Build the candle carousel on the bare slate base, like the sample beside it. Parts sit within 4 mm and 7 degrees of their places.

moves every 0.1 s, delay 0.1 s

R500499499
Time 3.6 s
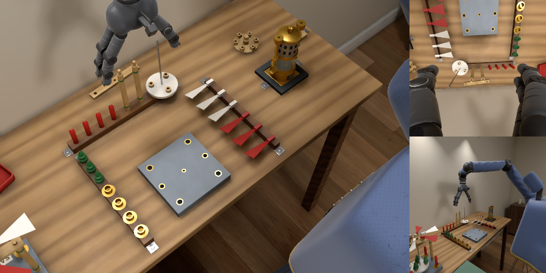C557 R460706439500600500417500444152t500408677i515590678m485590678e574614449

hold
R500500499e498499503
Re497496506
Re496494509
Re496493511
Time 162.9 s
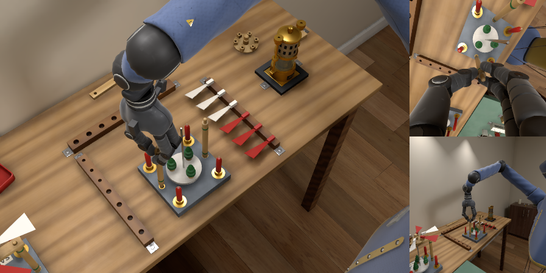C557 R469733394505600497589494456000t500490677i515514679m485511678e559617450

R501502499
R501504499
R500505499
R499505498
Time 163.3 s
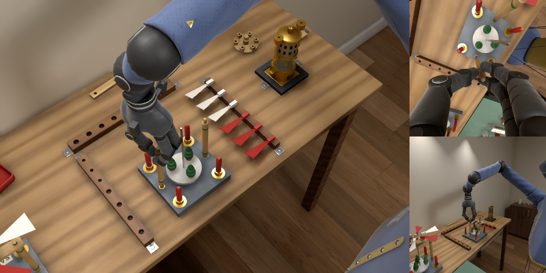C557 R469735395505600497589494456000t500490677i515514679m485511678e558617451

R499505498
R498506498
R499506498
hold
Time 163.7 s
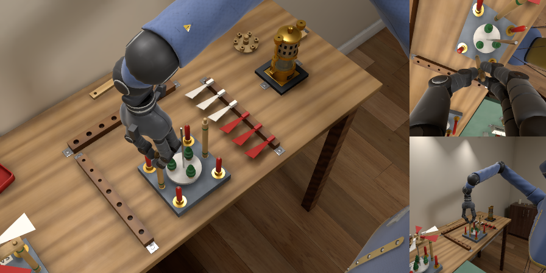C557 R469737394505600497589494456000t500490677i515513679m485511678e557619451

R500500499
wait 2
Rt500502499i500497499m500499499
Rt500493503i500508503m500510503
Rt500465509i500522505m500534507
Rt500439507i500556505m500549507
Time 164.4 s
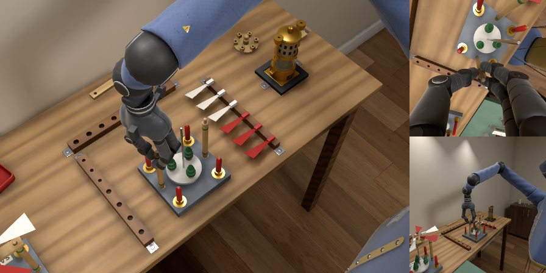C557 R468738394505600497589494456002t500489677i515514679m485513678e556619451

Rt500437500i500556501m500565498
Rt500456494i500551495m500539497
Rt500473492i500531493m500528494
Rt500485495i500518495m500515495
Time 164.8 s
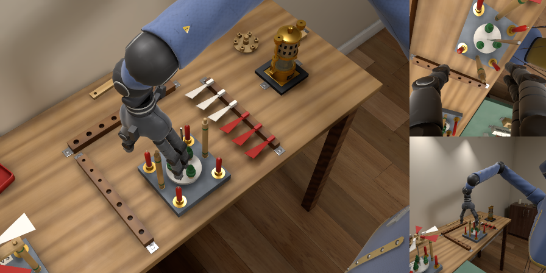C557 R468738394505600497589494456128t500423682i515572683m485575683e556619451

Rt500491497
hold
Rt500497499
R500499498t500499499
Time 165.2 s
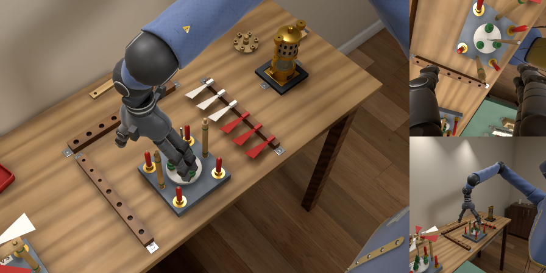C557 R468738394505600497589494456152t500408677i515590679m485589678e556619451

hold
Rt500501500
hold
Rt500502501i500499500m500499500
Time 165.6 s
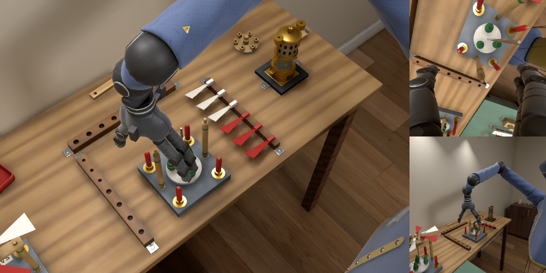C557 R468738394505600497589494456152t500408676i515590679m485590678e556619451

Rt500505502i500497501m500497501
Rt500501500i500499500m500499500
Rt500504501i500498501m500497501
hold
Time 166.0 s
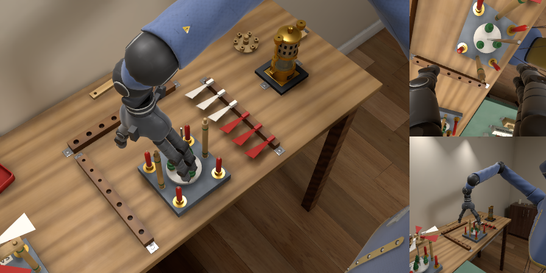C557 R468738394505600497589494456152t500411678i515588679m485588679e556619451

Rt500499500i500501500m500501500
R500493499t500502500i500499500m500498500
R500481499
R500468500500503500500
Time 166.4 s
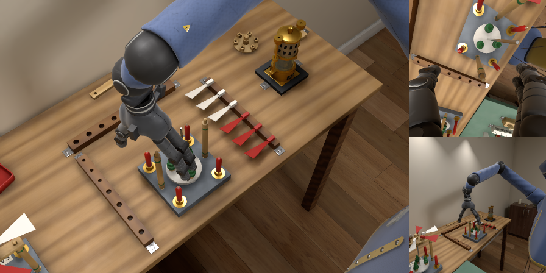C557 R468736395505600497589494456152t500413678i515587679m485586679e557619451

R499460503500509501500t500497499i500501499m500503499e513484496
R494464514499516501500e514490503
R486481531498522502500e509505515
R480497544498525502500e506516523
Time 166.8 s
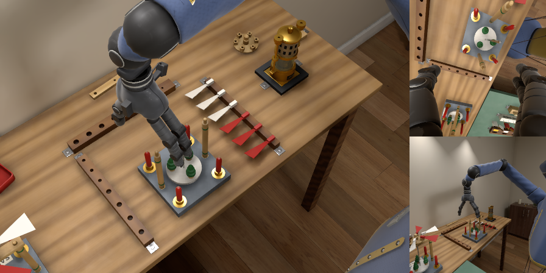C557 R467722399503600495581495441152t500411677i515587679m485588678e562613450

R479505548498526503500e504520525
R479507547499527503500e504521524
R480507546500527504500e503521522
R481510545500527504500e502522521
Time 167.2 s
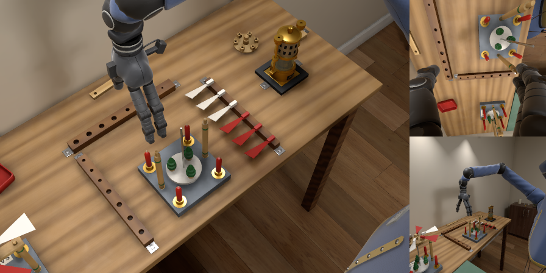C557 R457724420497600492552495415152t500411677i515588679m485588678e565620460

R481512545500527504500e501523520
R480515545500527504500e498524518
R480518544501527504500e497524516
R481521543502527504500
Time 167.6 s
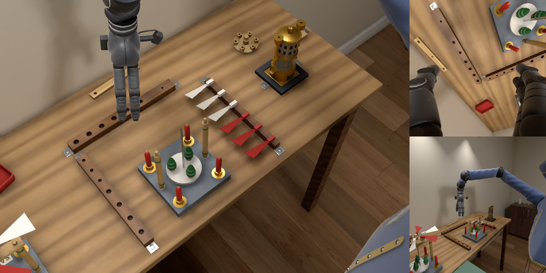C557 R448730440489599494514495401152t500410677i515588678m485588678e566629468

R482523540502526504500
R482525539502526504500
R483528538502526504500
R483530537503526504500e488526506
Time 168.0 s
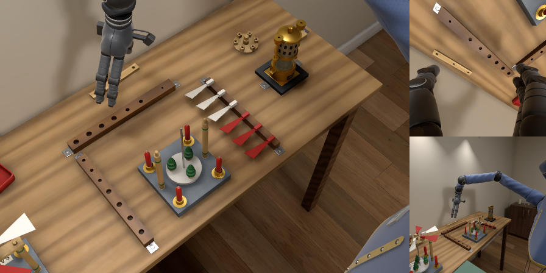C557 R440741459483599501475496403152t500410677i515588678m485588678e563640474

R483530537503526504500e485525503
R483530535504526503500
R483532534504526503500
R486533527504523503500
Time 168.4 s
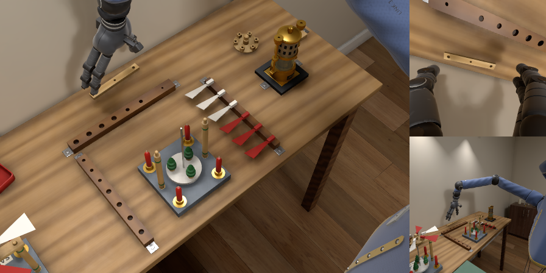C557 R433754475482598511440498420152t500410677i515588678m485588678e558650475

R493532515503517502500
R497524503502511501500
R499511498
hold
